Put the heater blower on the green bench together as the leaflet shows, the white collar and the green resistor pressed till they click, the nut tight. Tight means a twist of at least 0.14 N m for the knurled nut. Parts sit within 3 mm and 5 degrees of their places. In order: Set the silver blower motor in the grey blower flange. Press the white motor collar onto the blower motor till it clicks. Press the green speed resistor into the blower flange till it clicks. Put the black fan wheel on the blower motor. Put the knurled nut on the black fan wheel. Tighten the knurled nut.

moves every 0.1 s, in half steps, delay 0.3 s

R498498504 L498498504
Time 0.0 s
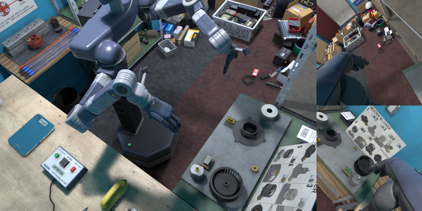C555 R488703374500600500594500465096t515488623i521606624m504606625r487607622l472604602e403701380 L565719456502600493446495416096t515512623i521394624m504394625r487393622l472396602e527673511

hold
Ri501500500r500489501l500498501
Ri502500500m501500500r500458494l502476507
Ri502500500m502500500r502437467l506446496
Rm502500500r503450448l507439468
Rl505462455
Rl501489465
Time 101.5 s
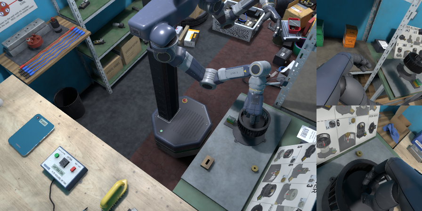C555 R589753401507600497470499405014t515532624i524561626m506562625r490543556l478542551e544752463 L622726515450557435421499561080t515501625i524406625m506406625r490460566l479461559e585758589

R496498500
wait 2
R496498498t502521492
R496502498500500502500
R496504498500500504500e506496508
R496508500500500504500e506496512
R498508500500500504500e504498510
R496510500e500500508
R496510500
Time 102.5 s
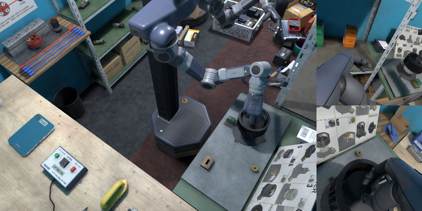C555 R588754400505600497470499405014t514532624i524561626m506562625r490543556l478542551e544752463 L622726515450557435421499561080t515501625i524406625m506406625r490460566l479461559e585759589

R496510500
R496510500
R496510500
R496510500
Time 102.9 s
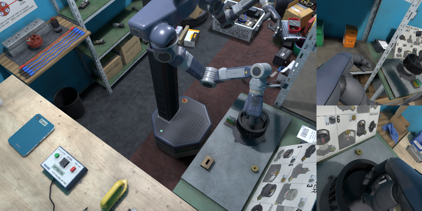C555 R588756400503600497470498405014t514532624i524561626m506562625r490543556l478542551e544752465 L622726515450557435421499561080t515501625i524406625m506406625r490460566l479461559e585758589

R496510500
R496510498
R496510498
R496508500
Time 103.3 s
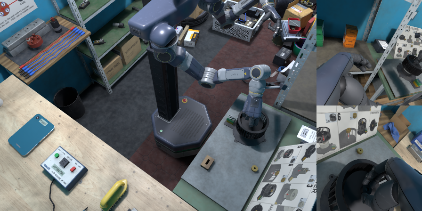C555 R588759400503600497470498405014t514532624i524561626m506562625r490543556l478542551e543754466 L622726515450557435421499561080t515501625i524406625m506406625r490460566l479461559e585758589

R496508500
R496510500
R496508500
R496506500
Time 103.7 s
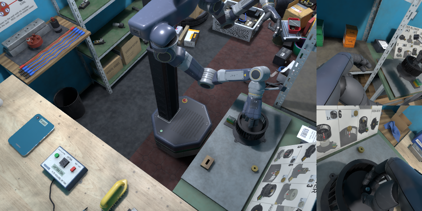C555 R588761400503600497470498405014t514532624i524561626m506562625r490543556l478542551e542755466 L622726515450557435421499561080t515501625i524406625m506406625r490460566l479461559e585758589

hold
Rt502523492i498485494
hold
hold
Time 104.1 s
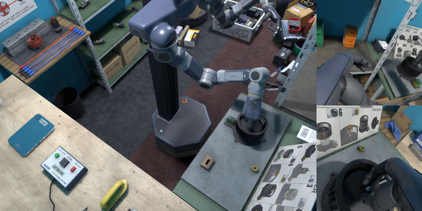C555 R588763400504600497470498405014t514532624i524561626m506562625r490543556l478542551e541755466 L622726515450557435421499561080t515501625i524406625m506406625r490460566l479461559e585758589

Rt501514496i497491497m500494498
R498502498t500503500i499499500m500499500
Rt500499500i500502500m500501500
R496500500t500498500i500503500m500503500
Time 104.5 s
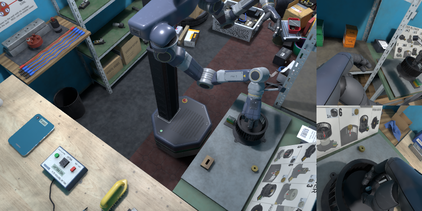C555 R588763400504600497470498405014t514532624i525560625m506562625r490543556l478542551e541755466 L622726515450557435421499561080t515501625i524406625m506406625r490460566l479461559e585758589

R496492500t500497500i500504500m500504500
R496482500t500494500i500507500m500507500r500499501l500499501
R496464498t501487499i499514499m500514500r500499502
R494452492t501489500i499512500m500510501r500498506l501498505
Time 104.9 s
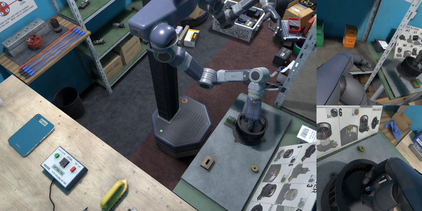C555 R588763400504600497470498405018t514530624i525563626m506563625r490543556l478542551e541755466 L622726515450557435421499561080t515501625i524406625m506406625r490460566l479461559e585758589

R493452472i499507500m500506500r500499504l501499503
R494460448502500502500l501499506
R493476422r500500502
R494496404l500499504
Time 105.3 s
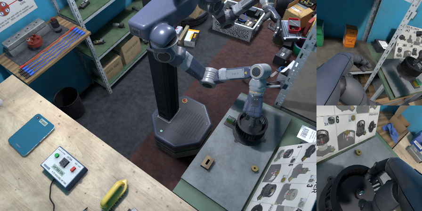C555 R588755399504600497470498405044t515518624i524577625m506576625r490541560l478540554e544752465 L622726515450557435421499561080t515501625i524406625m506406625r490460566l479461559e585758589

R492516398502500500500r500500502l500500502
R492530400502500502500r500500502
R494542406r500500502
R493552412500500500500r500500502
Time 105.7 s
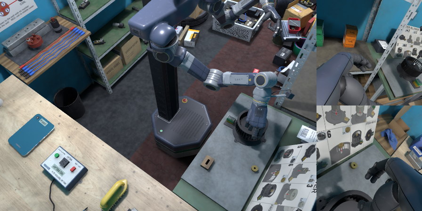C555 R587751381502600499469499405046t515516625i524577626m506577625r490541563l479539559e548745455 L622726515450557435421499561080t515501625i524406625m506406625r490460566l479461559e585758589

R493562422500500500500r500500502
R495566434
R496554454500500500500
R497538474
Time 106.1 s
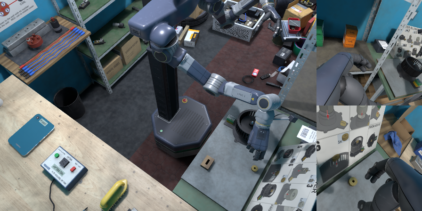C555 R585761361500600500469500405046t515516625i524577626m506577625r490541565l478539560e547741443 L622726515450557435421499561080t515501625i524406625m506406625r490460566l479461559e585759589

R498518490
R498506500
hold
hold
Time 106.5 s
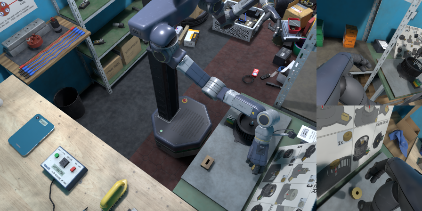C555 R585772351499600501469501405046t515516625i524577626m506577625r490541566l479539560e545739437 L622726515450557435421499561080t515501625i524406625m506406625r490460566l479461559e585759589

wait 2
R498510502t500502500i500499500
R498522502t501513498i500494499m500495499r500500499l500500499
R500534502498498500500t500503500i500496500m500497500r500499500l501500500
R498540502t501510498i500494499m500495499r500500499l500500499
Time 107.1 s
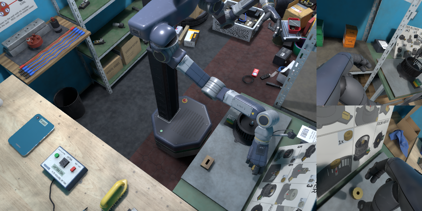C555 R585772352500600501469500405046t515516625i524577626m506577625r490541566l479539560e545740437 L622726515450557435421499561080t515501625i524406625m506406625r490460566l479461559e585758589

R498536502t502522494i499488498m500489497r500500497l500500498
R498522500t500497501i500500501m500500501r500500501l500500501
R498510500t499489502i500504501l500500501
Rt499483503i501507501r500500502
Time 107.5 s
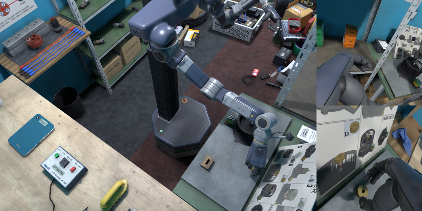C555 R585779352499600500470500405034t515524624i524572625m506573625r490540566l479539559e543742438 L622726515450557435421499561080t515501625i524406625m506406625r490460566l479461559e585758589

Rt499490501
Rt500497500i500501500
Rt500501500
R496498502t500507500i500496500m500495500
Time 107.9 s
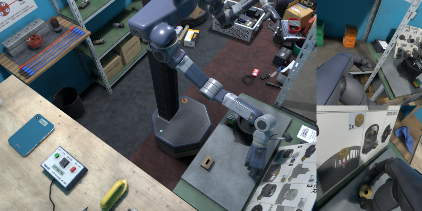C555 R586782352500600500470500405036t515521624i524572625m506573625r490540566l478539560e543743438 L622726515450557435421499561080t515501625i524406625m506406625r490460566l479461559e585759589

R496500500t500513500i500488500m500488500
R496500498t500513500
R496500496t500504499i500498499m500498499
Rt501507498i499499499m500499498r500500498l501500498
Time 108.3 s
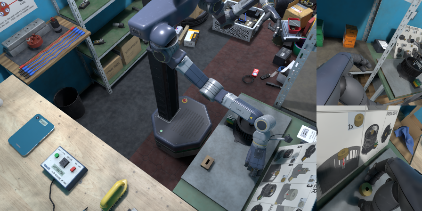C555 R585782352500600500470499405037t515520625i524572625m506572626r490540566l478539559e543743438 L622726515450557435421499561080t515501625i524406625m506406625r490460566l479461559e585758589

R498500500t502513496i499497498m500497497r500500497
Rr500500497l501500497
Rt501513497i499492498m500493498r500500497
R498496502t500512497r500500497l501500498
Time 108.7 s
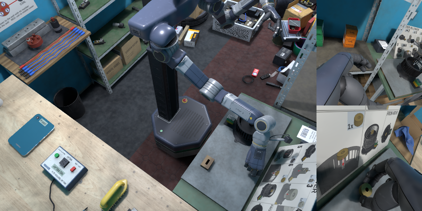C555 R585783351500600500470500405023t515527624i524566625m506565625r490540566l478539559e543743437 L622726515450557435421499561080t515501625i524406625m506406625r490460566l479461559e585758589

R498490502r500500497l500500498
R498478504500496500500r500500497l500500498
R498456510500488500500
R497438520500480500500r500501497l500501498e509504520
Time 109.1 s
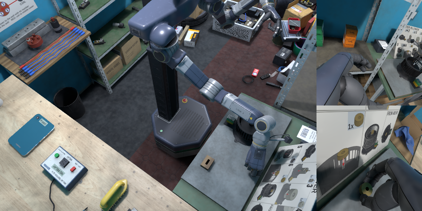C555 R585782351500600500470499405021t515529624i524565625m507565625r490540562l479539556e543743437 L622726515450557435421499561080t515501625i524406625m506406625r490460566l479461559e585758589

R499424534500472498500
R498418548500464500500
R500422560500462500500t502513497r499501499l500501498
R501432570502462500500
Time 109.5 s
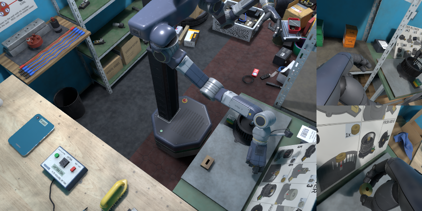C555 R585774353500600499478499402021t515529624i524565625m507565625r490540559l479540554e544744440 L622726515450557435421499561080t515501625i524406625m506406625r490460566l479461559e585759589

R503444578502462500500
R503458586502462500500t501513496r500502499
R502472592500462500500
R502486594500462502500
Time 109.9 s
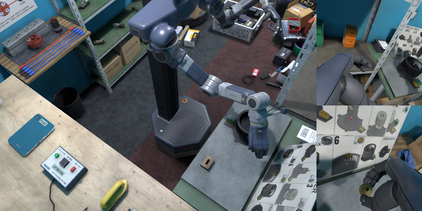C555 R586757366500600499506499400021t515529624i524565625m507565625r490541557l478541551e545747447 L622726515450557435421499561080t515501625i524406625m506406625r490460566l479461559e585759589

R502500592502462502500
R503512584502466500500
R502518562502474500500
R500516540502484500500
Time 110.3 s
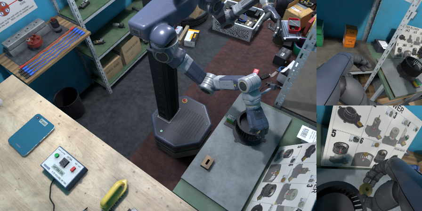C555 R587751386500600499534499406021t515529624i524565625m507565625r490543556l478541551e542752455 L622726515450557435421499561080t515501625i524406625m506406625r490460566l479461559e585759589

R497508518502492500500
hold
hold
R498500500
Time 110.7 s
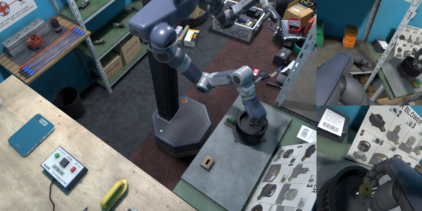C555 R588754400500600499552499415021t515529624i524565625m507565625r490543556l478541551e538758461 L622726515450557435421499561080t515501625i524406625m506406625r490460566l479461559e585759589

R498500500
R498502498
R496504496
R496508496
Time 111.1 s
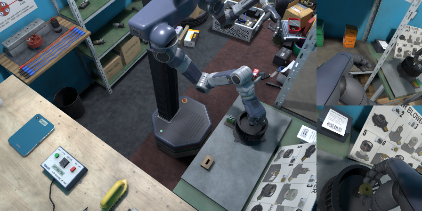C555 R588754400500600500553500416021t515529624i524565625m507565625r490543556l478541551e537758461 L622726515450557435421499561080t515501625i524406625m506406625r490460566l479461559e585759589

R498510498
R498512500
R496512500
R496510500
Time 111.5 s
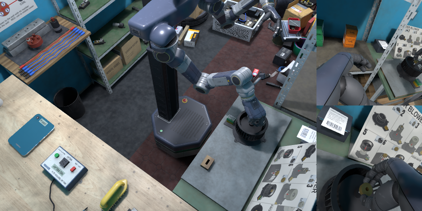C555 R588755400500600500553500415021t515529624i524565625m507565625r490543556l478541551e537759461 L622726515450557435421499561080t515501625i524406625m506406625r490460566l479461559e585759589

R498506500
R498504500
hold
hold
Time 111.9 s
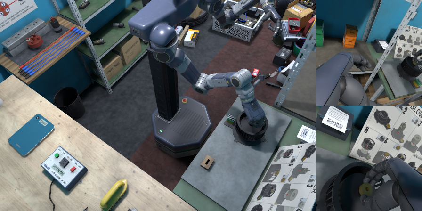C555 R588758400500600500553500415021t515529624i524565625m507564625r490543556l478541551e535760462 L622726515450557435421499561080t515501625i524406625m506406625r490460566l479461559e585759589

R498500500500512500500
R498500500500526500500
R498502498500546500500
R496502498502566500500
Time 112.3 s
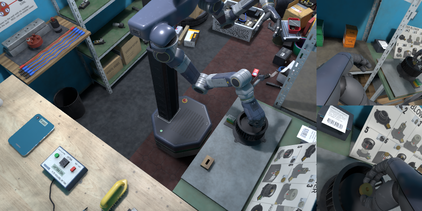C555 R588758400500600500552500415021t515528624i524565625m507564625r490543556l478541551e535760462 L622726515450557435421499561080t515501625i524406625m506406625r490460566l479461559e585759589

R496502500502588500500
R498502500500604502500
R498502498500610502500e562436512
R496502498500608500500t504513497i499494499m499495499e571416525
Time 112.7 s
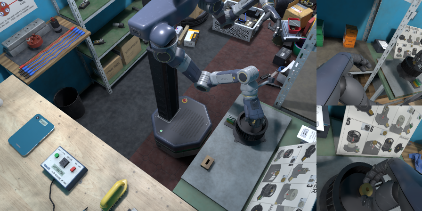C555 R588758400501600501514500401021t513528624i524564625m507564625r490543556l478541551e538758464 L622726515450557435421499561080t515501625i524406625m506406625r490460566l479461559e585759589

R496502498500592500500e565412523
R496502498500570502500e550420510
R496502498500550502500t505514496e534436501
R496502498500534500500e522454499
